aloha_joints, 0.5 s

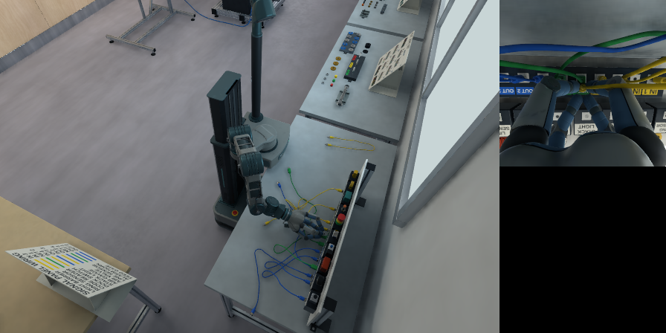R joints 115 -62 61 106 -63 -29 -110, 501 -374 86, 96 2 -26, 17 72 67, 15, tips 0 -20 157, 20 0 157, 0 14 154, -13 0 154. Torso joints 576. Base. Camera 452 -1027 1385, -25 54 -81, 91 41 -1
[2.005, -1.086, 1.060, 1.843, -1.108, -0.512, -1.926, 0.09, 0.000, -0.020, 0.157, 0.020, 0.000, 0.157, 0.000, 0.014, 0.154, -0.013, 0.000, 0.154, 0.576, 0.000, 0.000, 0.000]

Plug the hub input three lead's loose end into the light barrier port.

[2.031, -1.100, 1.002, 1.897, -1.107, -0.501, -1.928, 0.00, 0.000, -0.014, 0.154, 0.012, 0.000, 0.154, 0.000, 0.012, 0.153, -0.012, 0.000, 0.154, 0.576, 0.000, 0.000, 0.000]
